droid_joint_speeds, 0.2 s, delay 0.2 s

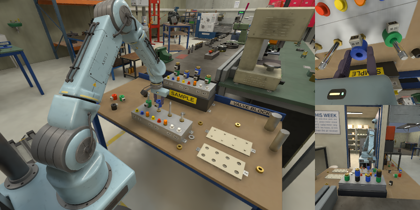R joints -20 43 -13 101 4 44 -15, 576 99 127, 0 1 -100, -2 100 1, 37. Torso joints 516. Base. Camera -3 -343 572, 67 50 -55, 60 -80 0

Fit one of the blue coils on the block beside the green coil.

[0.02, 0.06, 0.02, 0.01, 0.04, -0.08, 0.01, 1.00, 0.000, 0.000, 0.000, 0.00]
